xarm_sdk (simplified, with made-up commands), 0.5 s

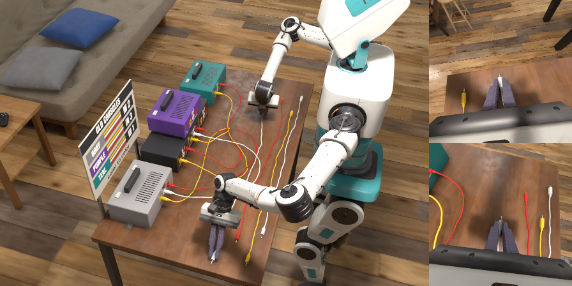R 391 -240 20, 5 -49 -87, -100 -9 -1, 11. L 376 534 23, 0 50 -87, 100 0 0, 11. Base. Camera 115 1309 1343, 23 -68 -70, -95 -31 -1
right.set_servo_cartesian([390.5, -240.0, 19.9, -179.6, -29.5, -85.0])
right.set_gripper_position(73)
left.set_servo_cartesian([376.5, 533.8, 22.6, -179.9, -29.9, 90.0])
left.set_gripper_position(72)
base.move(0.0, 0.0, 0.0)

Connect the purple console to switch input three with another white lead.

right.set_servo_cartesian([420.9, -221.0, 61.7, -176.6, -28.1, -70.3])
right.set_gripper_position(0)
left.set_servo_cartesian([410.5, 460.6, 86.8, -182.3, -28.2, 76.0])
left.set_gripper_position(0)
